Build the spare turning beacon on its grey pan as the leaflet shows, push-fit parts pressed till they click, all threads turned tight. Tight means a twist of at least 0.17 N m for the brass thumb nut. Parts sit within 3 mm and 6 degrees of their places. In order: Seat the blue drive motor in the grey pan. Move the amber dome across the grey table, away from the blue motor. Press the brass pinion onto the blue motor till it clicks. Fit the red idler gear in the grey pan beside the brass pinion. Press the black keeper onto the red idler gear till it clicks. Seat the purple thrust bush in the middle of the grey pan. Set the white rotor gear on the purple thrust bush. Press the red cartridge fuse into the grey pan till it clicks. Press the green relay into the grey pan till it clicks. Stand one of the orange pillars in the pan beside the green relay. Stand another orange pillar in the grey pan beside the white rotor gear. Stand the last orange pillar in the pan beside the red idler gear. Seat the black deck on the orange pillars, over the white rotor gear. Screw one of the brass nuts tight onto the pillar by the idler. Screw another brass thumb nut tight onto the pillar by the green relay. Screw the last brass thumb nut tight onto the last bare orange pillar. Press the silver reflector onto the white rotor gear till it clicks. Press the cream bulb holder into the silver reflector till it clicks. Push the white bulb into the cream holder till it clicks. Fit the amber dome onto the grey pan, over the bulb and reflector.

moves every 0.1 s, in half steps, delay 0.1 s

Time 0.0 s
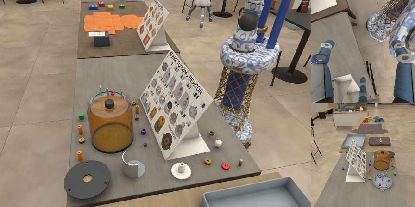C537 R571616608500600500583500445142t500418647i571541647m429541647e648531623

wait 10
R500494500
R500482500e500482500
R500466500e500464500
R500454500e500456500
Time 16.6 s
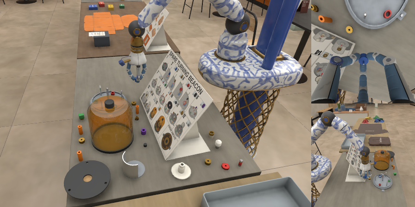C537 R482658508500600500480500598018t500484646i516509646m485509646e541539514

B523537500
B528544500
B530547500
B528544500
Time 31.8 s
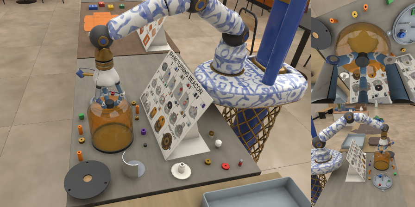C537 R459637431500600500557500582029t500477646i517510646m479513646e532550457

Rt500524488m530482481
hold
R502498501500498500500i472485481
hold
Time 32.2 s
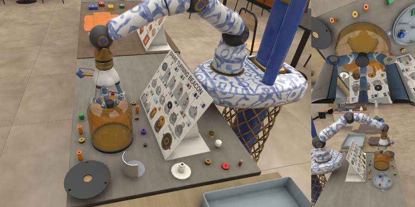C537 R459637431500600500556500583028t500477646i517509646m479513646e532550457

R500490500500504500500
R500480500500508500500
R501462503m529481481
R502446507t500525487i470484480m531479480
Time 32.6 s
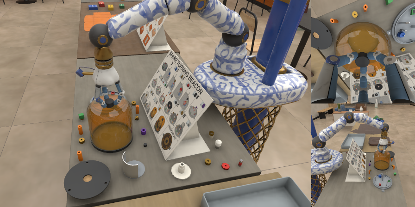C537 R459636431500600500558500582028t500477646i517509646m479513646e532549458

R502428518t500528484i467483475m534478475
R504420529t500531481i464481471m537476471
R507422545500498500500t500532481i464480470m539475469
R510432559t500532481
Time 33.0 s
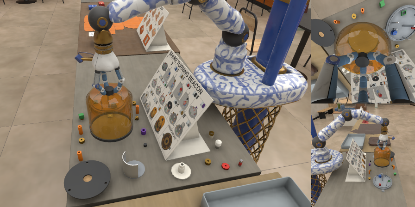C537 R460622434500600500558500581028t500478646i517510646m479513646e535543461

R511444573500498500500
R512456581500498500500
R513468586500496500500
R514478588
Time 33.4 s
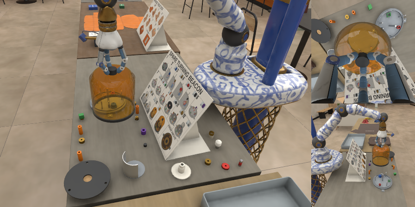C537 R462610449500600499557501582028t500478646i517510646m479513646e540533469

R513484590501496498500
R513488590
R513494590502498501500
R513498590502496501500
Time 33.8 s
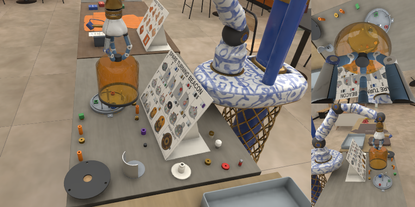C537 R465607471500600499555501584028t500478646i517510646m479513646e545526479

R515498591
R514500593500498500500
R513500590500498500500
R513500590501496498500
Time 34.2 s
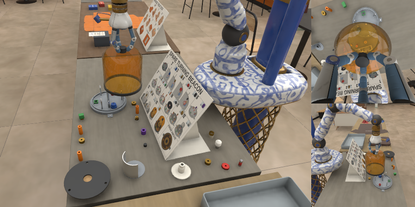C537 R468607488500600499553501585028t500478646i517510646m479513646e547523485

R513502590
R513502590500496500500
R513502590
R515504591502498501500
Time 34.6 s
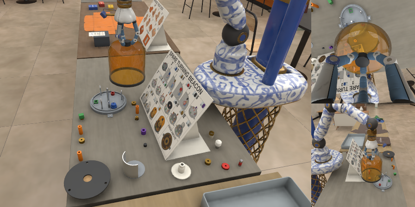C537 R471608508500600499551501586028t500478646i517510646m479513646e547522491

R515508591502498501500
R514512588500496500500
R512520588500496500500
R511528583i464480470m538474469
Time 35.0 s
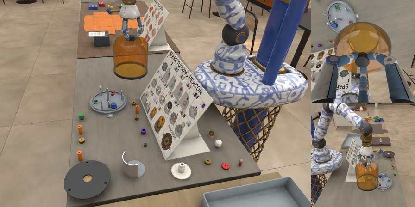C537 R474611528500600499549501587028t500478646i517510646m479513646e545522498

R512540577502498501500
R511552568
R509562555500498500500
R507566537
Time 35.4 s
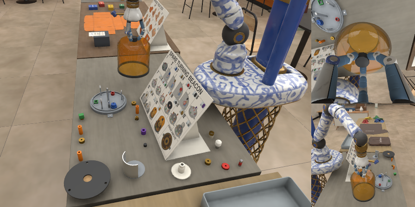C537 R477620545500600499547501588028t500478646i516510646m479512646e540526505

R504558518
R503546510
R501528503
R502514501
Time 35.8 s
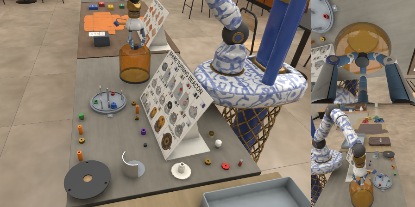C537 R478633550500600499547501588028t500478646i516510646m479512646e534530508

R500504500
hold
hold
hold
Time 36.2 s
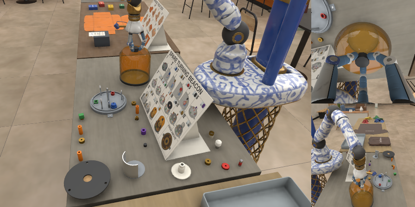C537 R478635550500600499547501588028t500478646i516510646m479512646e533531508

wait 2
R501498498
R501500496
R501502496
hold
R500500500
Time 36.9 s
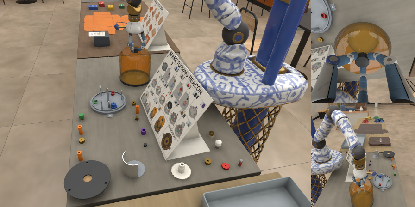C537 R478636550500600499547501588028t500478646i516510646m479512646e533531508

R499502502
R500502500
R500502500
R502502501
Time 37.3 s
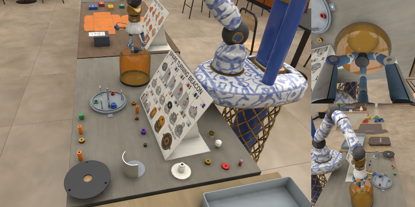C537 R478637550500600499547501588028t500478646i516510646m479512646e533532508

R502502501
R500498500
hold
R502498501
hold
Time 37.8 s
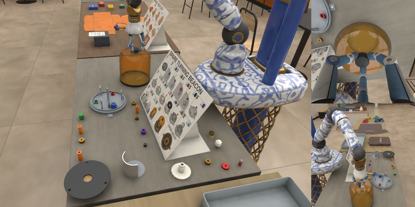C537 R478637550500600499547501588028t500478646i516510646m479512646e533532508

Rt499532481i465480471m539474468
hold
Rt499531482i466481473m538476470
R500500500t500516493i482490490m520486489
R500500500500498500500t500499500i499500500m500500501
Ri501500500m499500500
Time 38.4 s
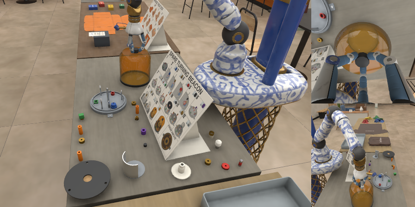C537 R478637550500600499546501589030t500476646i517510646m478513647e533532508

R503500499500498500500t500499500i501501500m499501500
Rt500499499i501501499m499501499
R500498500t500498499i502502499m498501499
R500498500500498500500t500492500i510506500m494503500
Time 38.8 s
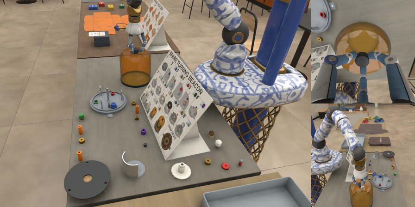C537 R478637550500600499546501589034t500474646i519511646m477514647e533532508

hold
R500492500t500496500i507504500
R500480500500502500500t500499500i502501500
R500460487
